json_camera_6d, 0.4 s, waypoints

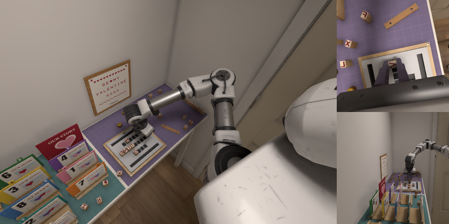R -106 100 864, 13 41 90, 72 58 -37, 19. Base. Camera 780, 14 -64 -75
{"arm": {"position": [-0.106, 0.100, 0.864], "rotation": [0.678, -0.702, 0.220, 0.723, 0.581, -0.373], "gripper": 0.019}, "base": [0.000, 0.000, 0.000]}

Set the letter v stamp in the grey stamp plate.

{"arm": {"position": [-0.105, 0.102, 0.865], "rotation": [0.679, -0.700, 0.221, 0.722, 0.583, -0.372], "gripper": 0.000}, "base": [0.000, 0.000, 0.000]}
